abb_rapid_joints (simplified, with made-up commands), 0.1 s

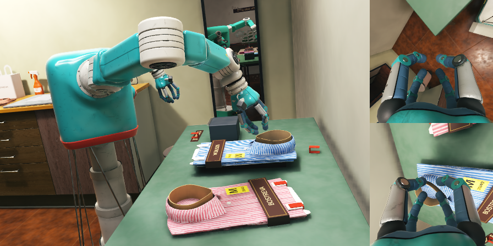R joints 76 95 -84 124 72 -65 -51, 434 -431 998, 37 -15 -92, -19 96 -23, 28, tips 0 -21 123, 20 0 123, 0 21 123, -21 0 123. L joints 43 63 -37 138 -118 98 -51, 383 260 990, 36 -2 -93, -51 -84 -18, 28, tips 0 21 123, 21 0 123, 0 -21 123, -21 0 123. Torso joints 478. Base. Camera -57 -1265 1302, 29 92 -27, 93 -33 -13
T_ROB_R: MoveAbsJ [76.0,95.0,-83.8,123.8,71.6,-64.5,-50.6], v10, fine, tool0;
T_ROB_R: g_MoveTo 27.8;
T_ROB_R: Set_thumb [0.0,-20.6,123.1];
T_ROB_R: Set_index [20.3,0.0,123.2];
T_ROB_R: Set_middle [0.0,20.7,123.3];
T_ROB_R: Set_ring [-20.6,0.0,123.2];
T_ROB_L: MoveAbsJ [43.4,63.2,-37.2,138.4,-117.9,98.2,-50.7], v10, fine, tool0;
T_ROB_L: g_MoveTo 28.4;
T_ROB_L: Set_thumb [0.0,20.5,123.4];
T_ROB_L: Set_index [20.8,0.0,122.9];
T_ROB_L: Set_middle [0.0,-21.3,123.3];
T_ROB_L: Set_ring [-20.6,0.0,123.1];
Set_torso [478.1];
Set_base [0.0,0.0,0.0];

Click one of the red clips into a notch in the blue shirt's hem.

T_ROB_R: MoveAbsJ [76.0,94.6,-83.8,123.4,71.6,-64.7,-50.6], v40, fine, tool0;
T_ROB_R: g_MoveTo 27.7;
T_ROB_R: Set_index [20.7,0.0,123.6];
T_ROB_R: Set_middle [0.0,21.0,123.4];
T_ROB_R: Set_ring [-21.0,0.0,123.6];
T_ROB_L: MoveAbsJ [43.2,63.2,-37.2,138.0,-118.0,97.9,-51.0], v20, fine, tool0;
T_ROB_L: g_MoveTo 28.2;
T_ROB_L: Set_thumb [0.0,20.2,123.4];
T_ROB_L: Set_index [20.9,0.0,122.9];
T_ROB_L: Set_middle [0.0,-21.6,123.1];
T_ROB_L: Set_ring [-20.7,0.0,123.5];
Set_base [7.5,-0.4,1.4];
